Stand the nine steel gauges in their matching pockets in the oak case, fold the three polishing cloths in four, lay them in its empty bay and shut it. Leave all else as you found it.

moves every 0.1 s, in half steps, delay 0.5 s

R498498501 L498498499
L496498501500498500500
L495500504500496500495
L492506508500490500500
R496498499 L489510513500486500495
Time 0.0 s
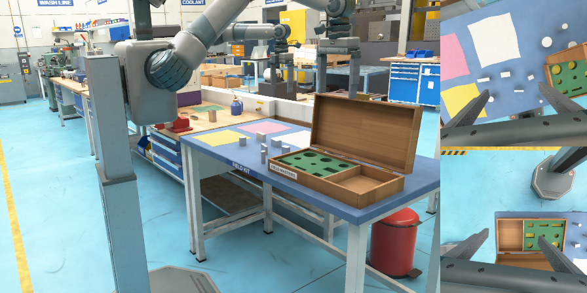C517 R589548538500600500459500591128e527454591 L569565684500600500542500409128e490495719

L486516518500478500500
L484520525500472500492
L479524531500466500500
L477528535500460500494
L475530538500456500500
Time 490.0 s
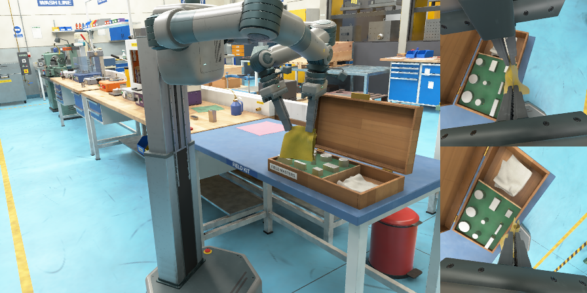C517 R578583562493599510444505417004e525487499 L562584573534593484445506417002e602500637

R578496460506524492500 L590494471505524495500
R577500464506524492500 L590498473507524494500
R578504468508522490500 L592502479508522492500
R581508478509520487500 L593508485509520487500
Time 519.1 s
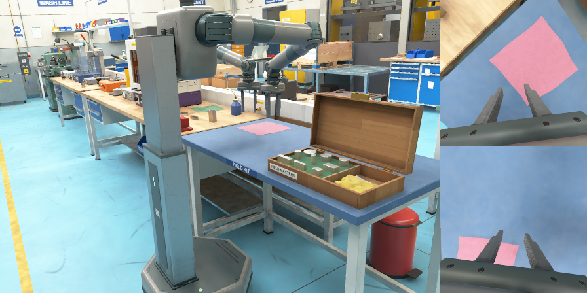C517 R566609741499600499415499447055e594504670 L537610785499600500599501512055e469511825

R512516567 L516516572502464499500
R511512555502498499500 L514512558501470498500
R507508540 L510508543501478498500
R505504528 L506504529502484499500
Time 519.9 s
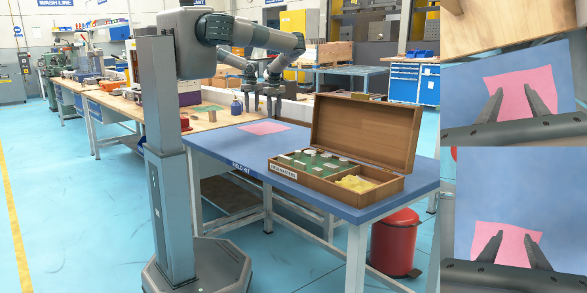C517 R571616765499600499416499445055e580513688 L543616810500600500586500552055e467513826

hold
R499502496 L499502498
R499506496 L499508498
R499516496 L499516496
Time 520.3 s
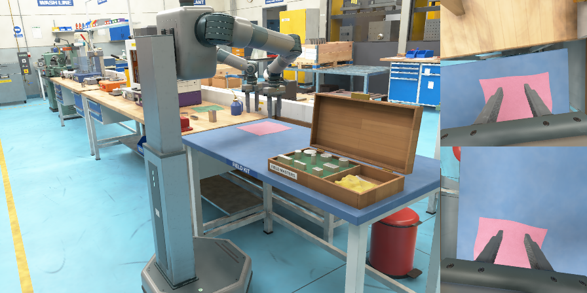C517 R572616768500600500416500445055e579514689 L544616813500600500584500555055e467513825

R499522496 L499522496
R499532496e483524513 L499532496
R499540496 L501540498
R499550496 L501550498
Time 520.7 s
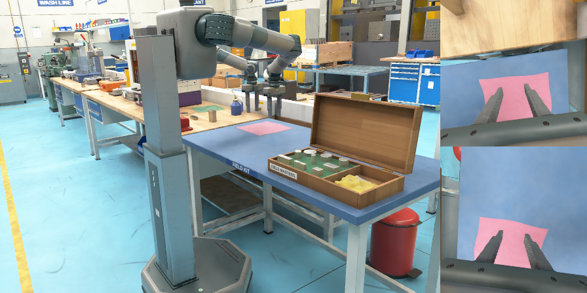C517 R572617768500600500416500445055e579515689 L544617813500600500584500555055e467513825

R499556498 L501556498
R501556498 L499556498
R501554496 L499554496
R499546496 L499546496
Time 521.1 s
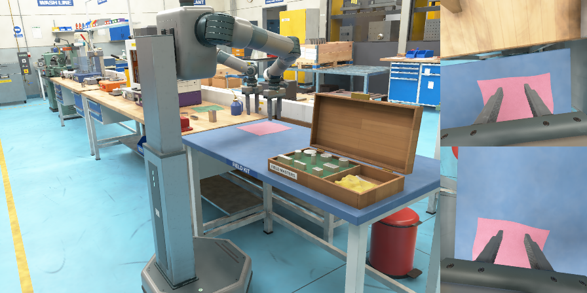C517 R572621768500600500416500445055e577517690 L544621813500600500584500555055e468516825

R499538496 L501538496
R499528496 L499526498
R499518496 L499518498
R499510496
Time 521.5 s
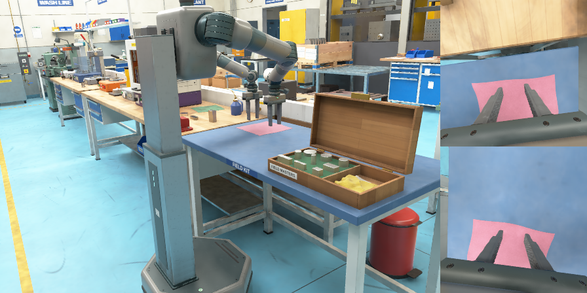C517 R572631768500600500416500445055e574524691 L544631813500600500584501555055e470521822

hold
hold
hold
hold
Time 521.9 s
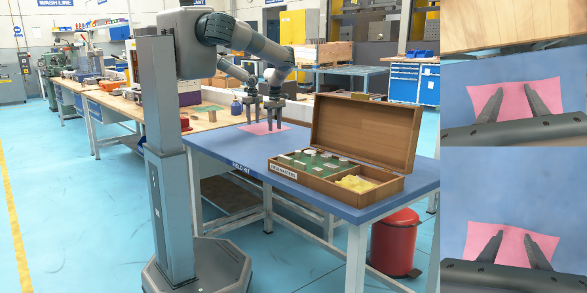C517 R572636768500600500416500445055e571528692 L544636813500600500584500555055e471524821

hold
L499496496
R499496496
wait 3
R499498496
R499500496 L499500498
R499502496 L499502498
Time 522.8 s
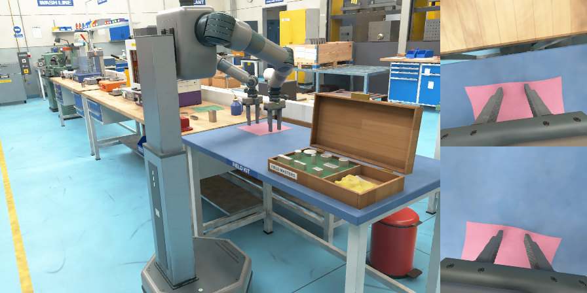C517 R572636768500600500416500445055e571528692 L544636813500600500584500555055e471524821

R499506496 L499504496
R499506496 L499504496
R499506496 L499504496
R499506496500500500491 L499504496502500499491
L499506496
hold
R499504496 L499504498
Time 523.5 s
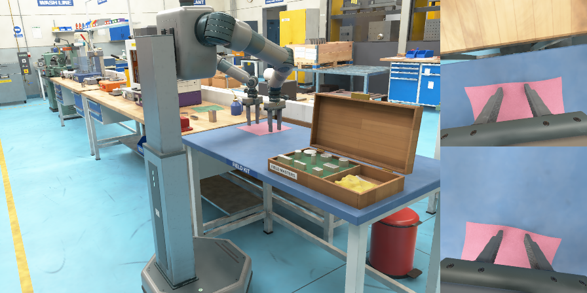C517 R572637767500600500416500445055e571529692 L544637813500600500584500555055e471525821

R499504496500500500490 L499504498500500500490
hold
R499504496500500500490 L499504498500500500490
L499502498
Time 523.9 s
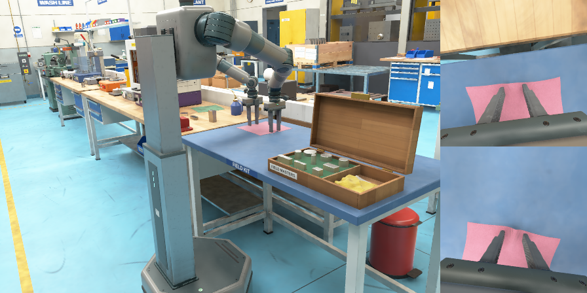C517 R572637767500600500416500445046e570529692 L544637813500600500584500555046e472525820

R499504496500500500492 L499502498500500500492
hold
R499504496500500500491 L498502499500500500491
hold
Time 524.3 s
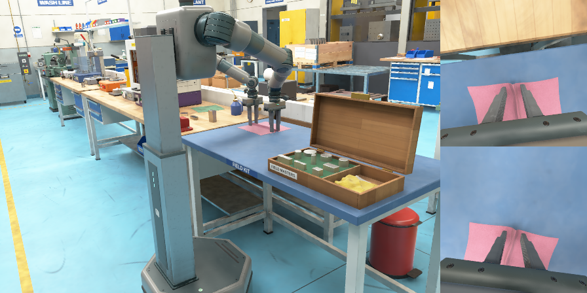C517 R572637767500600500416500445026e570529692 L544637813500600500584500555026e472525820

R497504497500500500495 L498504499500500500495
R497502497500500500495 L498504499500500500495
L497502497
R499504496
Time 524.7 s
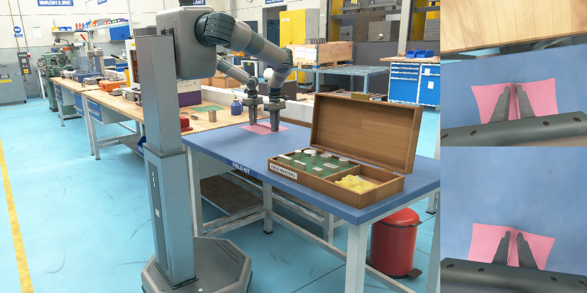C517 R572637767500600500416500445010e570529692 L544637813500600500584500555010e472525820

hold
hold
L497504497
hold
hold
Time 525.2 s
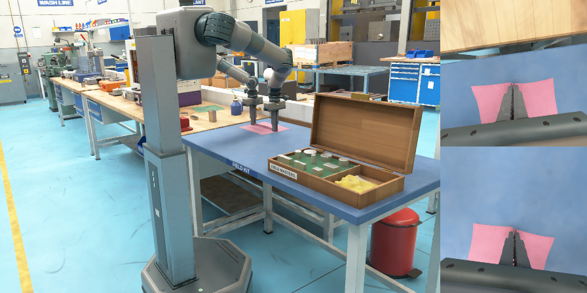C517 R572637767500600500416500445003e570529692 L544637813500600500584500555003e472525820

hold
hold
hold
hold
hold
L498502499
hold
L497504497
hold
hold
hold
hold
L497502497
hold
L498504499
hold
hold
hold
L497502497
hold
L497504497
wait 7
L498502499
hold
L498504499
hold
hold
hold
L497502497
hold
L497504497
hold
hold
hold
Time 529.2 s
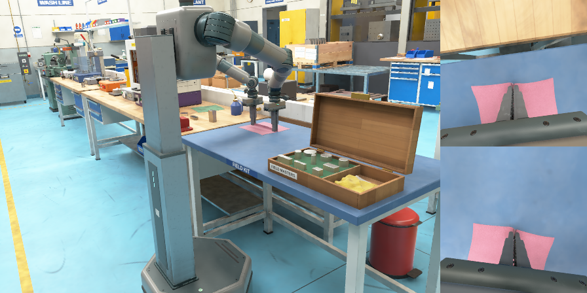C517 R572637767500600500416500445003e570529692 L544637813500600500584500555003e472525820

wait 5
R499500496 L498498499
R499494496 L498492499
R499484496 L499484498
R499472496 L499472498
R499456496 L501456498
R499446496 L499446498
R501434496 L499434496
R498426494 L499426496
R497418490e530444488 L497418490
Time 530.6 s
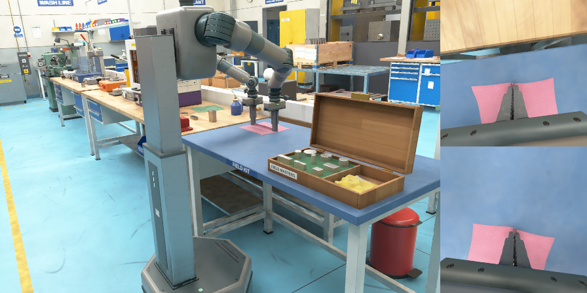C517 R572636768500600500416500445003e571528692 L544636813500600500584500555003e471524821

R494414485e532440487 L494414485
R492412479e534436480 L490412480
R490414470 L490414470
R492424455 L490424455
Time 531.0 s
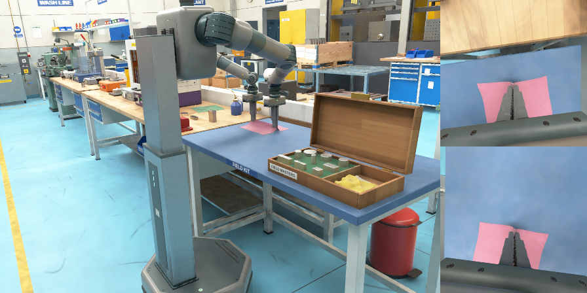C517 R572628767500600500416500445003e575523690 L544628813500600500584500555003e469520823

R492438440 L494438441
R498458426 L498458426
R502474417 L502474417
R504488410e544482432 L504488410
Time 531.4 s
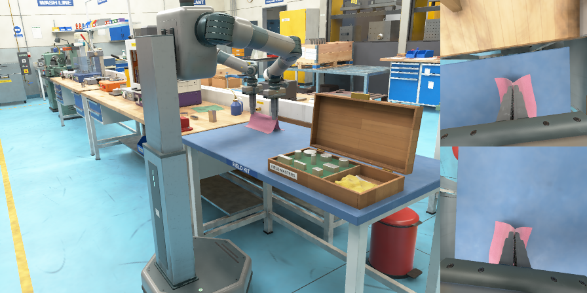C517 R572614765500600500416500445003e581512687 L543614810500600500584500555003e466513826

R506496407e541484431 L504496408e538502487
R506498407e539484429 L506498407
R506500407e535492430 L506500407
R506500407e534492426 L506498407
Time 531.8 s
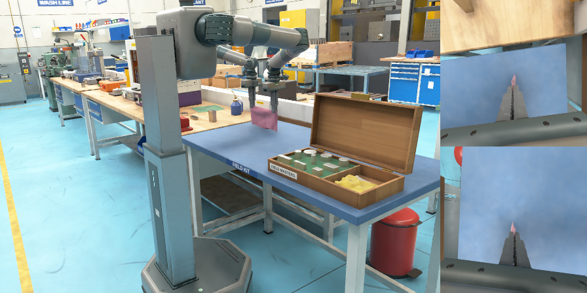C517 R571606757501600500416500445003e589506678 L543606803500600500584500555003e467510826

R506500407e530492429 L506500407
R506500407e529492426 L506500409
R506500407e526492429 L506500407
R506498407e525492425 L506500409
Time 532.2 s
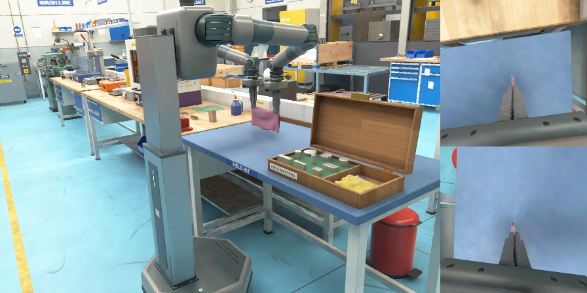C517 R572606744500600500416500445003e595503667 L544606789500600500584500555003e473510824

R506498407e523494423 L506498407
R506500407e521494419 L506498407
R506500407e518492422 L506498407
R507500411500500500500 L505500412
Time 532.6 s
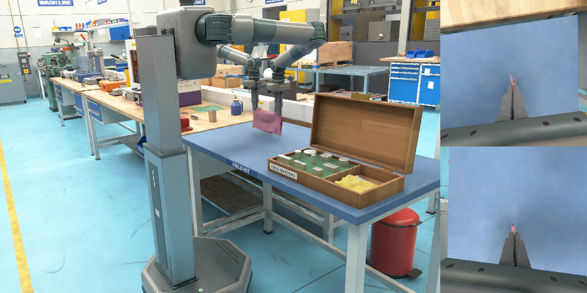C517 R573606730500600500416500445003e600502656 L545606775500600500584500555003e480512821

R505500414 L506500415
R504500422 L504500422
R502500431 L504498431
R503498443 L503498441
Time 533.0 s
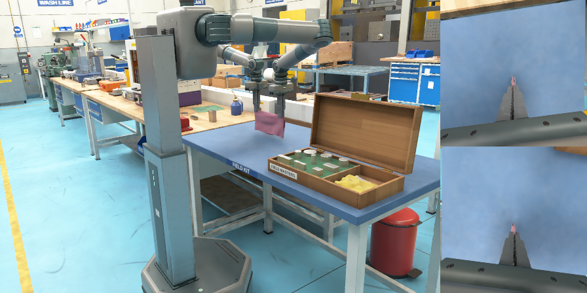C517 R574606716500600500416500445003e603500644 L546606761500600500584500555003e488515816

R501498452498500501500 L502498454
R501498465 L501498465
R499498475 L499498475
hold
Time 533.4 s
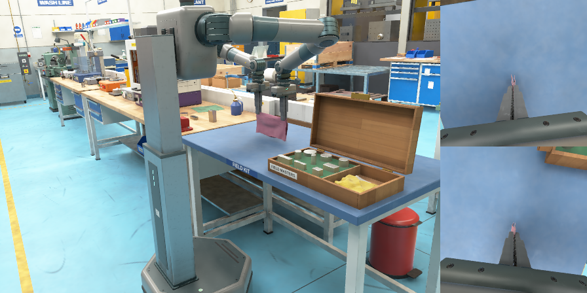C517 R575606702500600500416500445003e605499632 L547606747500600500584500555003e496517811

hold
hold
R498498499
hold
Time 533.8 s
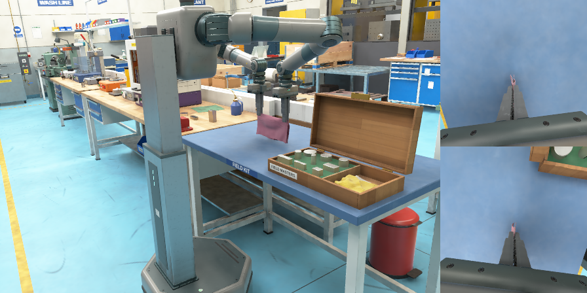C517 R576606696500600500416500445003e605499626 L548606741500600500584500555003e500519807

hold
hold
hold
R496500501 L496500501
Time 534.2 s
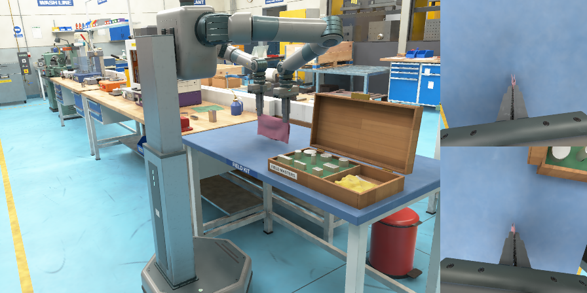C517 R576606695500600500416500445003e605499626 L548606740500600500584500555003e500519807

L497500503
hold
hold
hold
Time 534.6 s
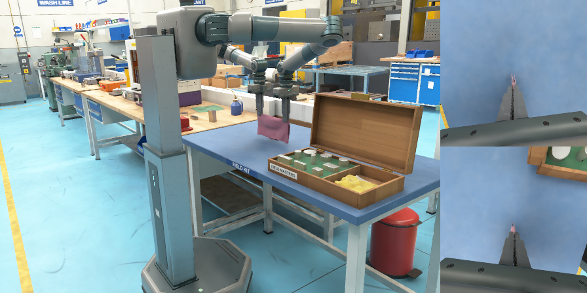C517 R576606694500600500416500445003e605499626 L548606740500600500584500555003e500519807

hold
hold
hold
R495502497501500498500 L495502497
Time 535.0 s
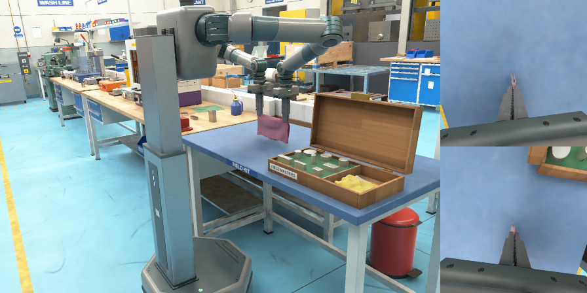C517 R576607695500600500416500445003e605499626 L548606740500600500584500555003e500519807

R493504496 L493506496501500498500
R487512491503500495500 L485512492503500495500
R482518488505500495500 L480518489504500493500
R475526484506500492500 L472526483506500490500
R469532479508500490500 L468532480508500490500
R465534477509500487500e495536497 L465532477509500487500
R462534473510500485500 L462532475509500487500
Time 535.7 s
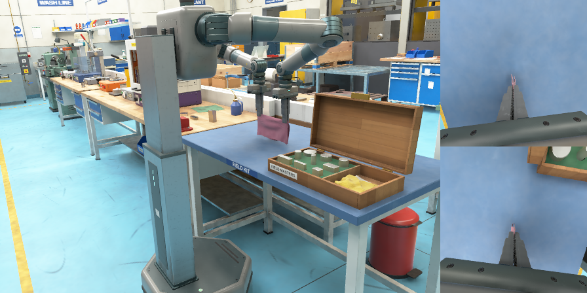C517 R575608694501600501416501445003e605500626 L547608740501600501584498555003e499520807

R457530472510500485500 L457528472510500485500
R455526473510500483500 L455526473510500485500
R455524471510500483500 L453524471512500484500
R453522471510500483500 L455522471510500483500
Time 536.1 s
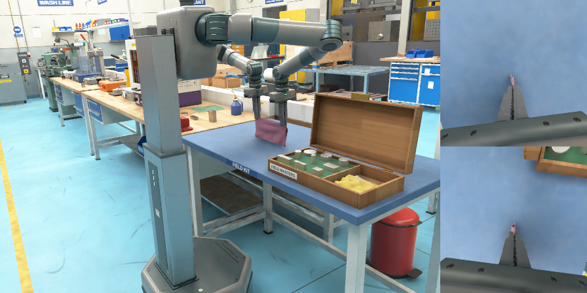C517 R570613691507600505417508445003e605505624 L542612737507600505583492555003e499524806

R455522471512500484500 L455522471510500483500
R455524473512500484500 L457522470510500483500e501546473
R457526472510500485500 L455524471510500485500e504548468
R457528472510500485500e474580488 L457526472510500485500e501548466
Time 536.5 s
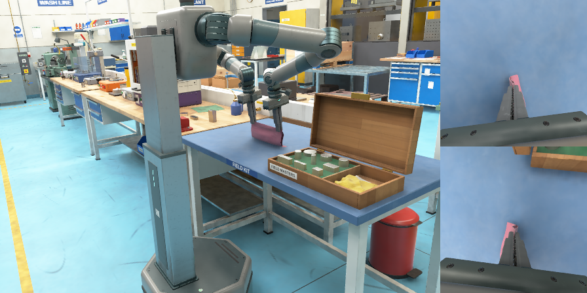C517 R565617687514599509418517446003e604512623 L537616733514599510582483554003e498531804

R458530474510500485500e466590476 L457530472510500485500
R458532474510500485500 L460532474510500485500
R460532474510500485500 L460532474510500485500
R460534476510500485500e458586474 L460534474510500485500
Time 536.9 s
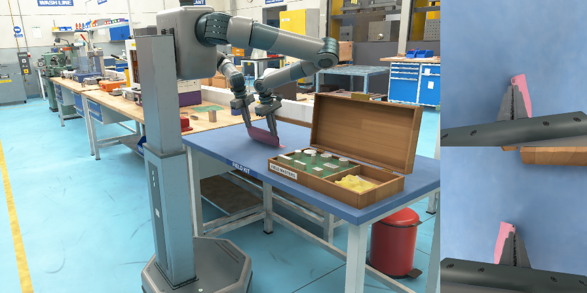C517 R557621683524596516420528447003e601522622 L529621728524596515580472552003e498538800

R460534476510500485500e451588466 L460534476510500485500e495552458
R460534476510502485500e449586466 L460534476510500485500e520532451
R465530477508500485500e452572470 L465530477509500487500e549506443
R469526479507500488500e457560472 L469526479508500490500e568486440
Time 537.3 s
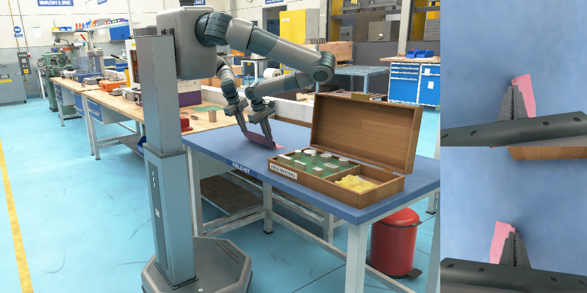C517 R551626679531593521423537449003e596536619 L523626724531593521578462551003e497547794

R477520485506500490500e465548472 L478518487506500492500e565480449
R485514490e472536473 L485512492505500495500e548484462
R490508494503500495500 L489508497e527490478
Le514494490
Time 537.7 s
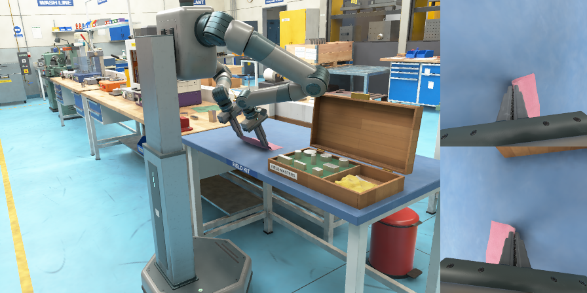C517 R546631676538589525425545451003e589549614 L518630721538589525575455549003e499553786

R496500499
hold
L498498501
hold
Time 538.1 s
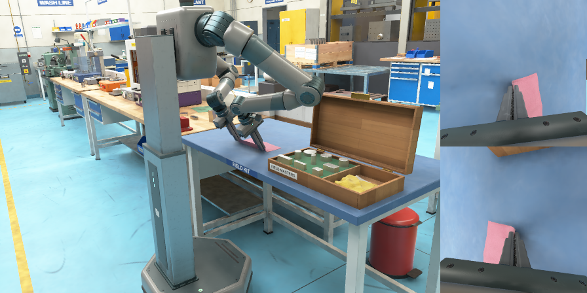C517 R544634674541587527427549452003e584555610 L516633719541587527573451547003e507551779

R498498499500500500513 L498498501499500498513
R498494501 L498496501
R498492501 L496492501
hold
hold
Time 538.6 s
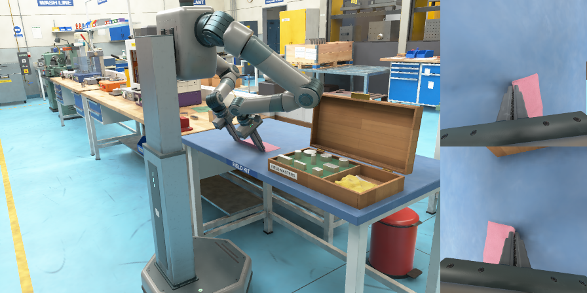C517 R543634673542587527428550452003e583556610 L515633719541587527573451547003e508551779

hold
hold
R493494498499500502500 L495496497499500502500
R488492495497500505500 L490492494497500505500
